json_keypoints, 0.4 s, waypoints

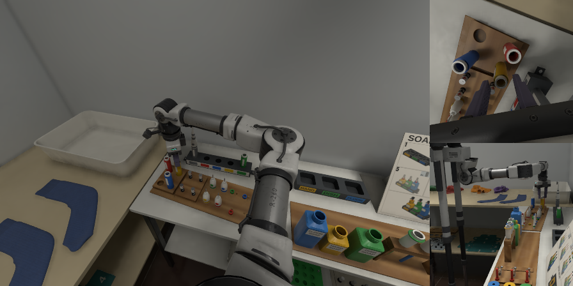R 719 263 909, 1 0 -100, 89 45 1, 40. Base. Camera 253 16 1427, 75 15 -65, 19 -98 0
{"arm": {"points": [718.1, 263.2, 1029.1, 692.6, 249.7, 908.9, 745.8, 276.4, 909.3]}, "base": [0.0, 0.0, 0.000]}

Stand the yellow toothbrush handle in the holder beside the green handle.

{"arm": {"points": [718.3, 262.4, 1010.3, 692.9, 249.0, 890.0, 746.1, 275.6, 890.5]}, "base": [-0.2, 0.0, 0.000]}
